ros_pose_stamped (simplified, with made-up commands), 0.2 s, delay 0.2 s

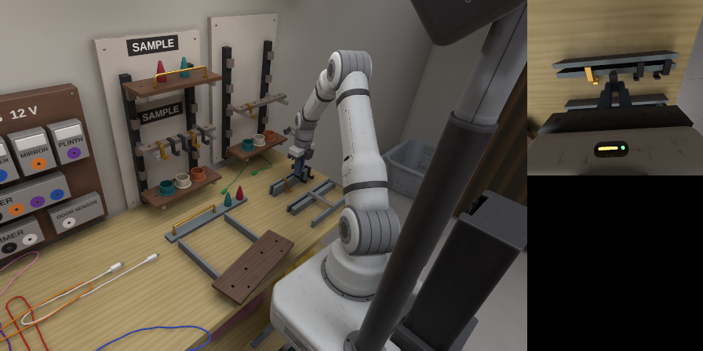R 526 -302 83, 0 0 -100, 8 -100 0, 11. Base. Camera -169 586 793, 59 -59 -55, -67 -74 8
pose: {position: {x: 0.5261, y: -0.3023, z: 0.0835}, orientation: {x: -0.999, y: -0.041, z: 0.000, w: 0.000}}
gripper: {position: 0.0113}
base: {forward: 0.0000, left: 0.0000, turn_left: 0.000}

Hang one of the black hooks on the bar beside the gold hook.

pose: {position: {x: 0.5188, y: -0.2958, z: 0.1759}, orientation: {x: -0.999, y: -0.041, z: 0.001, w: 0.000}}
gripper: {position: 0.0003}
